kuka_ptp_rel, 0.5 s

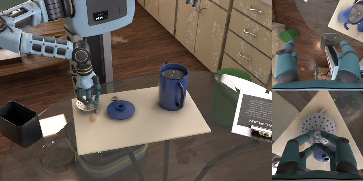R joints 104 72 -123 137 -105 69 127, 346 -228 811, 9 5 -100, -48 88 0, 15, tips 19 -15 130, 19 15 131, -19 7 131, -19 -4 131. L joints 152 59 -121 103 -56 107 -49, 393 291 1133, 0 0 -100, 0 -100 0, 112, tips 19 66 131, 19 -66 131, -19 -66 131, -19 66 131. Torso joints 624. Camera 1269 -639 1614, -66 45 -60, 57 82 0

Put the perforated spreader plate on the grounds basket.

R: PTP_REL {A1 6.96, A2 -16.04, A3 11.26, A4 -8.15, A5 17.73, A6 6.27, A7 4.84}
R: GRIP(0.0)
R: SET_thumb({thumb_x 0.0, thumb_y 1.2, thumb_z 0.1})
R: SET_index({index_x 0.0, index_y 1.0, index_z 0.6})
R: SET_middle({middle_x 0.0, middle_y -0.1, middle_z 0.3})
R: SET_ring({ring_x 0.0, ring_y 0.5, ring_z 0.5})
L: PTP_REL {A1 -0.11, A2 0.14, A3 -0.11, A4 0.28, A5 -0.14, A6 -0.24, A7 0.06}
SET_torso({t1 2.0})
